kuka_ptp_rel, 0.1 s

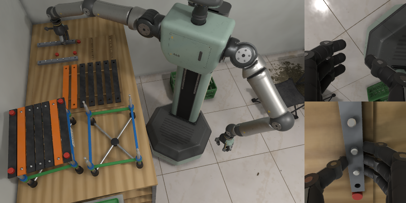R joints 4 92 -92 31 -4 61 -129, 69 -913 870, 0 0 -100, -82 -58 0, 19, tips 0 -19 143, 23 18 146, 0 18 146, -23 18 146. L joints 40 55 -132 95 -4 -31 -155, 154 354 534, 0 0 -100, 0 -100 0, 30, tips 0 25 145, 23 -23 146, 0 -23 146, -23 -23 146. Torso joints 755. Base. Camera 920 204 2050, -48 -24 -84, -45 89 0

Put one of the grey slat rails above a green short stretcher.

R: PTP_REL {A1 -1.76, A2 2.24, A3 2.05, A4 2.32, A5 -0.79, A6 -0.05, A7 -0.01}
R: GRIP(4.6)
L: GRIP(30.0)
